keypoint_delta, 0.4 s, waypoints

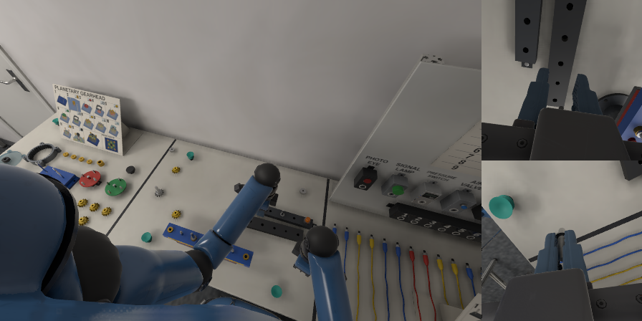R 199 766 176, 1 100 0, 57 0 82, 9. L 79 754 365, 0 100 1, -32 1 -95, 30. Base. Camera 908, 0 78 62, 100 0 0

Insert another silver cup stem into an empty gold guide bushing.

R500500500505500507495500492 L601557538498500498498501498 B500500500
